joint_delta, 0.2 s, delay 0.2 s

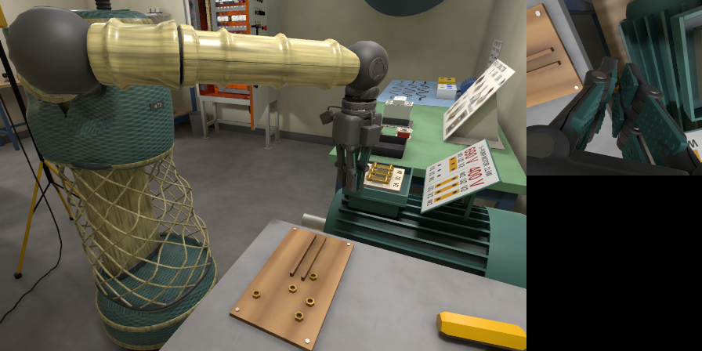R joints 102 31 76 80 101 84 -96, 878 -141 118, 0 -1 -100, 60 80 0, 8. Torso joints 579. Base. Camera 978 -737 420, -42 79 -44, 89 45 -3

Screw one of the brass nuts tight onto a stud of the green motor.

R481411531436495515170492 T501
